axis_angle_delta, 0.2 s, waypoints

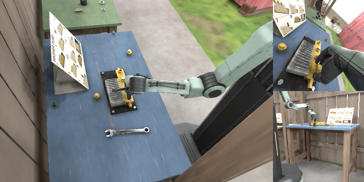R 543 -223 930, -1 1 -100, -26 -97 -1, 34, tips 18 29 148, 31 82 149, 8 82 149, -14 51 68. Base. Camera 788 372 1817, -26 -54 -80, -95 30 11

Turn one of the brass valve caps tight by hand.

position: 0.0 0.0 0.0; rotation: -0.02 -0.02 1.00 20.5; gripper: 3.6; thumb: 0.0 0.0 0.0; index: 0.0 0.1 0.0; middle: 0.0 0.0 0.0; ring: 0.0 -0.1 0.5
base: 0.0 0.0 0.0
